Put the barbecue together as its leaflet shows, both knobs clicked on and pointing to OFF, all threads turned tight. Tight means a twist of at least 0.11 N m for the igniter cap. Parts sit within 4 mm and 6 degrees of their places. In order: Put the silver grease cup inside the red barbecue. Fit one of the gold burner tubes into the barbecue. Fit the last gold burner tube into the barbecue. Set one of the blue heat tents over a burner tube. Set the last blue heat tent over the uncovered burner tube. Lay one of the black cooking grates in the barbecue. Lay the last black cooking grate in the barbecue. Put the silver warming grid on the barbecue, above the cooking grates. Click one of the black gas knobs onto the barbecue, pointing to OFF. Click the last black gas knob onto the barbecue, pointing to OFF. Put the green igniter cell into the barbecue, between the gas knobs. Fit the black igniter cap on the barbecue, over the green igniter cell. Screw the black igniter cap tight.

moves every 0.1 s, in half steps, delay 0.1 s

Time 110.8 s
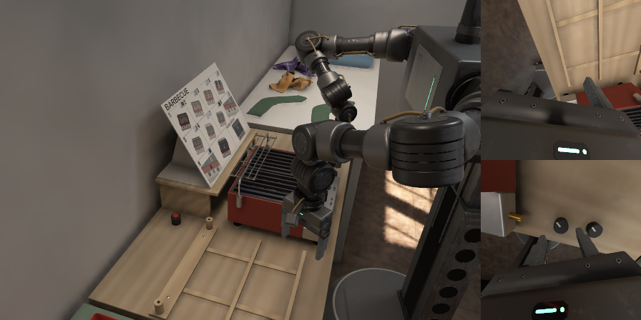C532 R590697563500600500481500598056e563602611 L537668422500600500431500572094e568572377

R504556501
R502566502500500500500
R502558502
R500538500
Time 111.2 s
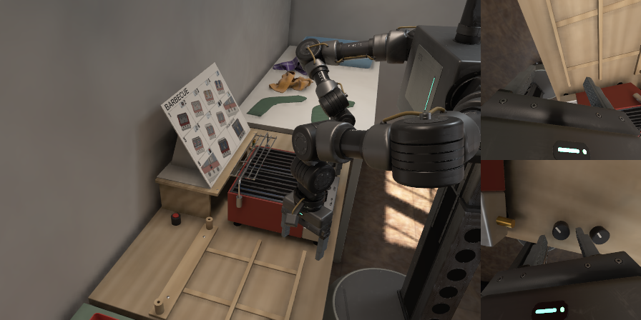C532 R590709563500600500481500598056e567613613 L537668422500600500431500572094e568572377

R500518500
hold
hold
hold
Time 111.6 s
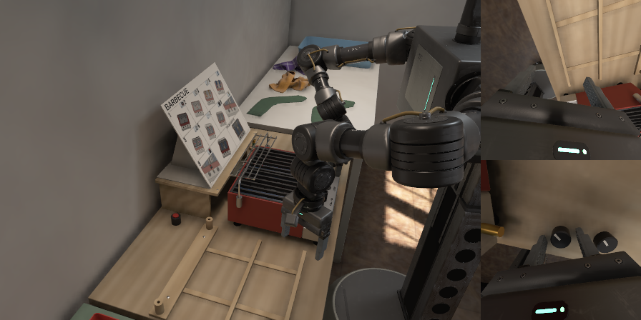C532 R590712563500600500481500598056e568615613 L537668422500600500431500572094e568572377

R500500500500500500468
hold
hold
hold
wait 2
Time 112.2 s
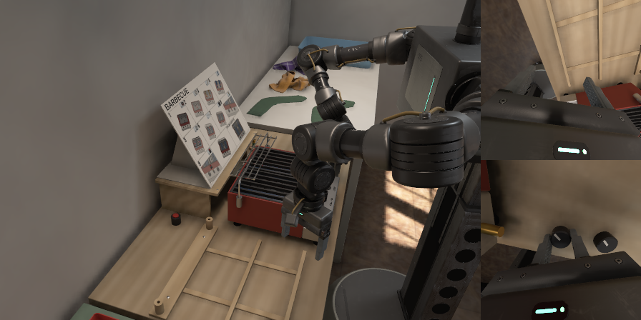C532 R590712563500600500481500598034e568615613 L537668422500600500431500572094e568572377

R500498500
R500492500
R500480498
R499458496500502500500
